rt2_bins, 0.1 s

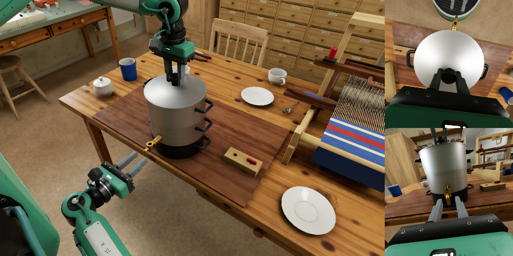R 404 70 97, 100 9 -1, 9 -100 2, 32. L 602 93 277, 0 0 -100, -11 99 0, 33. Base. Camera 161 -357 661, 55 48 -68, 65 -76 0

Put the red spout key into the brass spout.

0 126 116 129 127 136 128 180 128 128 128 128 128 128 255 128 128 128
